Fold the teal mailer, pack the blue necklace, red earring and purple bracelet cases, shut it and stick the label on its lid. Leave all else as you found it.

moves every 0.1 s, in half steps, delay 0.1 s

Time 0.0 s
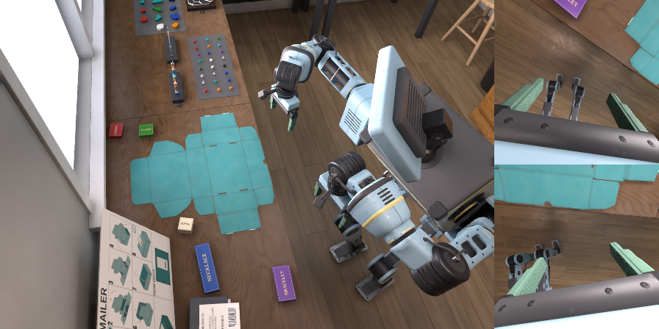C556 R540780493500600500451500587110e577752555 L569761389500600500451500587110e616719329

hold
R500496500 L500496500
R500488500e498496499 L500488500e494506500
R500476500e498486499 L501476502e489506499
R500464500e498474499 L501464502e490496501
R500456500501500502500e498466499 L502456501e493484504
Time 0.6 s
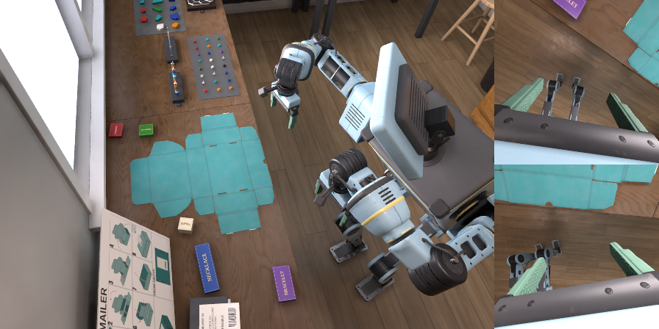C556 R540776493500600500451500587110e576751555 L569757389500600501451500587110e615720329

R500448500e495464497 L500448500e495478505
R500448500e495462497 L500450500499500502500e498474507
R500454500e498464499 L500456500e500474506
R501466502e500470500 L500464500e499478504
R500470500e500472500 L500470500e499478504
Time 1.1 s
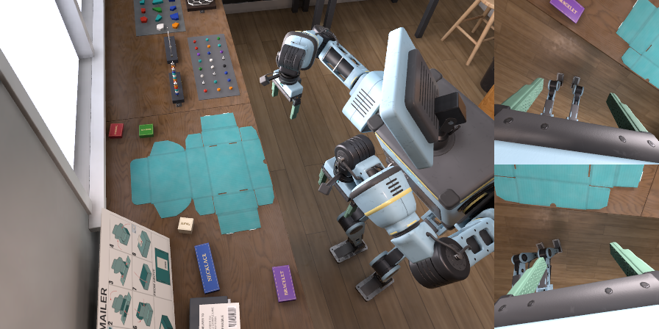C556 R540763493499600500451500587110e575741554 L569744389499600500451500587110e614714331

R500470500e500472500 L500472500e499478504
R500472500e500472500 L500470500e499478504
R500472500e502470501 L500470500e499476504
R500466500e502466501 L500468500e501472504
R500462500e502464501 L500464500e501472504
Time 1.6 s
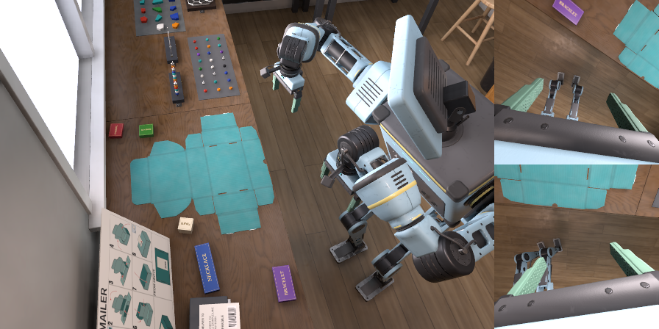C556 R540755493499600500451500587110e575733554 L569735389499600500451500587110e614708332

R500464500e502464501 L501464502e502472506
R500464500e502464501 L501464502e502472506
R500466500e502464501 L500466500e504472505
R500466500498500501500e505464503 L500466500e504472505
R500468500e505462503 L500468500e504472505
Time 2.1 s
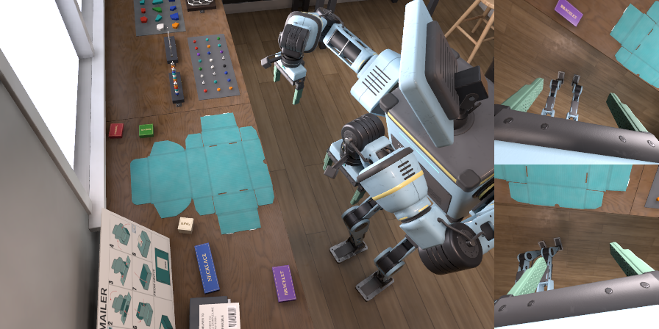C556 R540745493499600499451500587110e575723554 L570726389499600500451500587110e614700333

R500468500e505458503 L500466500e505472505
R500464500e504454501 L500464500e504470507
R500462500e505452503 L500464500e507470509
R500466500e507448502 L500468500e507474510
R500474500502500499500e509446504 L500476500e509478510
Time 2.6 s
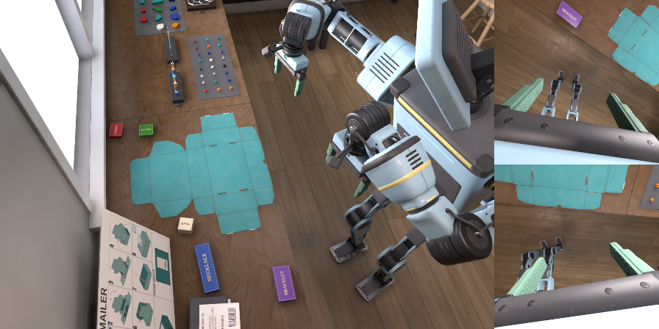C556 R540735493499600499451500587110e577711555 L570716389499600500451500587110e616692335

R500486500e507458502 L498488499e504490507
R498500501501502498500e504480499 L498502499501500498500e497508503
Re499498498 Le492514500
hold
hold
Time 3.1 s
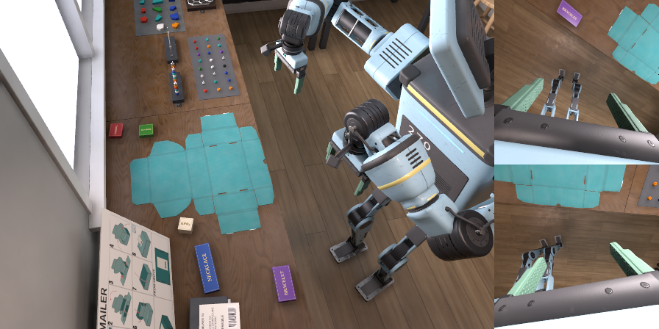C556 R540734493500600500452500588110e578703555 L569715389501600501451500587110e616691337

R502496499
hold
hold
R499500502
R499502504498498501500
R499506504 L500498500
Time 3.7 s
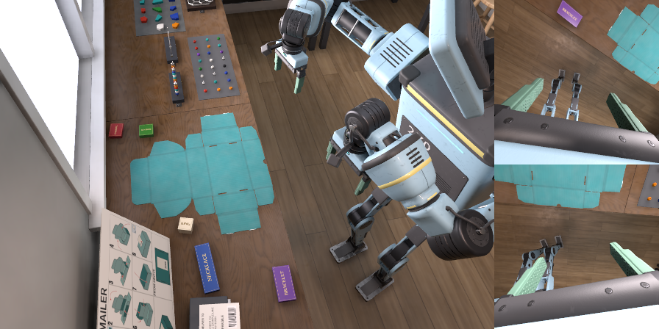C556 R540733493500600500452500587110e578703555 L569714389501600501451500587110e616691337

R497508505498498499500
R496510507
R496510509498498499500
R496514507495498497500
R494516508495496497500
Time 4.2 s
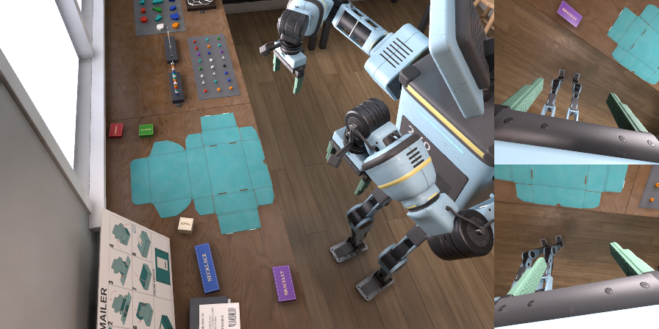C556 R539736495501600498450502587110e579706556 L569714389501600501451500587110e616691337

R494520508495496497500e507524504 Le502500499
R493524506493494498500e507530502
R494526502491492496500e507534502
R494528502493492496500e504532501
R493530498493490496500e501532498
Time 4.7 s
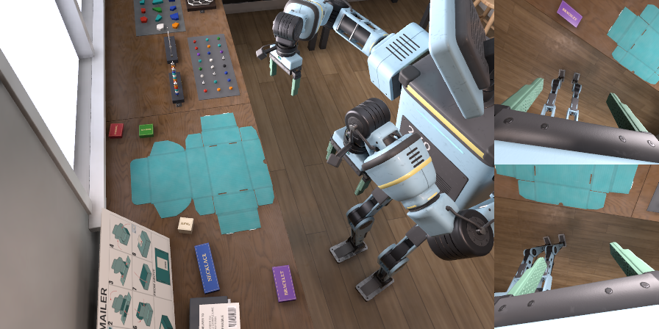C556 R538742497504600492446509584110e581712557 L569714389501600501451500587110e616691337

R493534491491488496500e498536494
R494534485489486497500e498538492
R495538481489486497500e495540489
R493536475489484497500e492538486
R495540468489480497500e486540481
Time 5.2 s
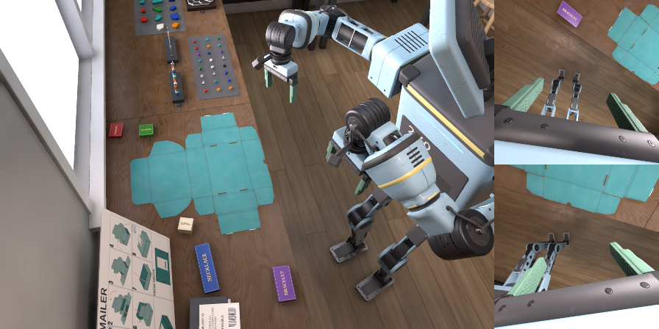C556 R536751494509598484437518575110e581722556 L569714389500600501451500587110e617691337

R495536460489478499500e483538478
R495536454489476499500e480538472
R494532450489474499500e477534469
R497532445490472501500e474532466
R497530438490470503500e471528464
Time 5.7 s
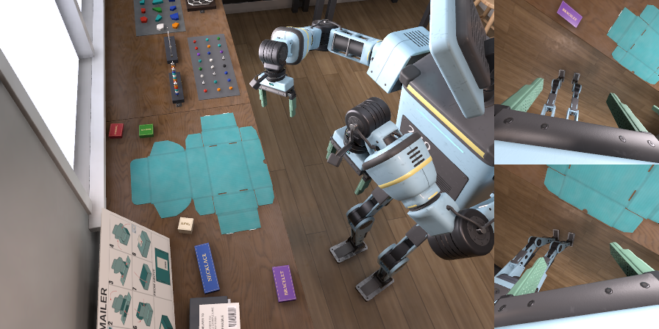C556 R535761483516596477423527558110e576732549 L569714389500600501451500587110e617690337

R498524434490470503500e468522461
R498520434493470504500e467516457
R499518432495468505500e465512456
R499514432496466507500e464506454
R502512433496466507500e464502454
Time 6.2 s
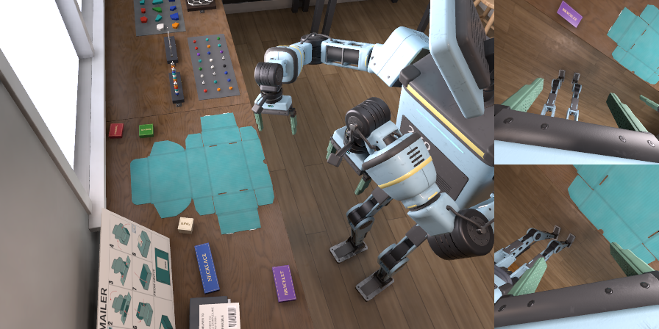C556 R534768465520595475409527531110e567738538 L569714389500600501451500587110e616691337

R501506435496466509500e467496455
R503508437500466508500e466492452
R502502441501466510500e466486453
R501502446501468512500e469482455
R499500452503470512500e472480458
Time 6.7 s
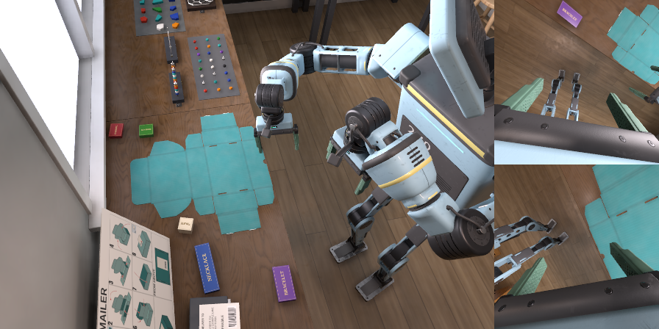C556 R535770447520596481402520499110e557736525 L569714389500600501451500587110e616691337

R498496455504470513500e472476458
R499498461506472513500e475476461
R498498465505476511500e478474465
R496494470505478511500e481472468
R495496476507478510500e483474469
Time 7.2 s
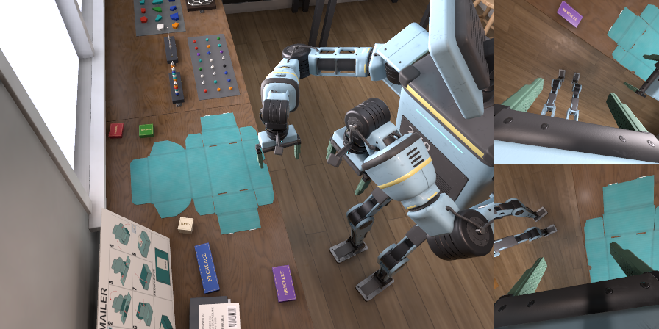C556 R534770435513599490404509473110e550730514 L569714389501600501451500587110e616691337

R496496478507480510500e486474473
R495494481505484511500e490476478
R494494485505486509500e490478480
R495496489504488507500e493482483
R495498491504490507500e494486487
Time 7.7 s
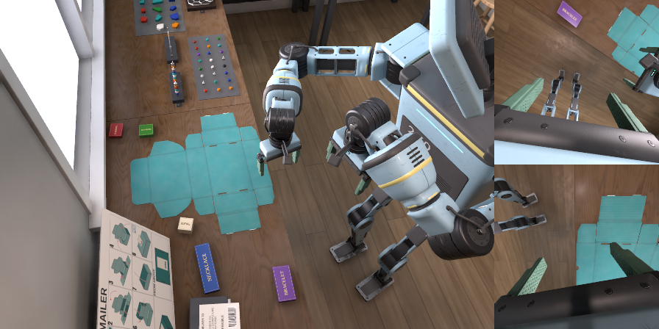C556 R533768429504600497410502457110e546723506 L569714389500600501451500587110e616691337

R496496493504492505500e495486489
R497500497503494503500
R498498499
hold
hold
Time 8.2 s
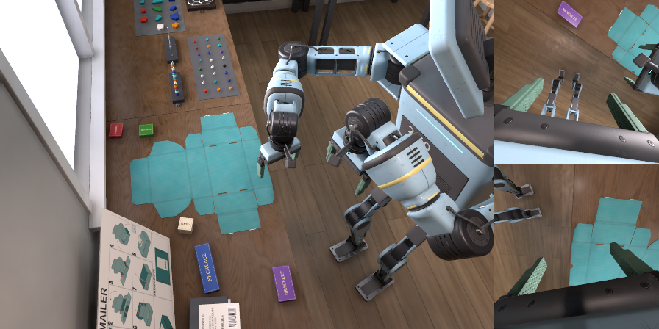C556 R532768428500600500413500451110e545721504 L569714389501600501451500587110e616691337

B500499499
B502496497
B504491494
B505486490
B507481487
B509477484
